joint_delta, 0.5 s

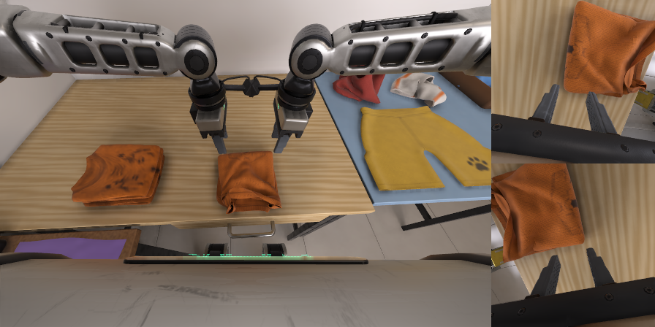R joints 98 34 -103 111 96 -75 -15, 386 -83 897, -4 9 -100, 100 1 -4, 42. L joints 95 30 -100 109 95 -77 -12, 385 61 897, -4 -9 -100, -100 -1 4, 43. Torso joints 373. Base. Head 0 58. Camera 108 0 1232, 53 0 -85, 0 -100 0

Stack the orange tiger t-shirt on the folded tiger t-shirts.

R480475495461503500486500 L481495493478502501484500 B500500500 E500499
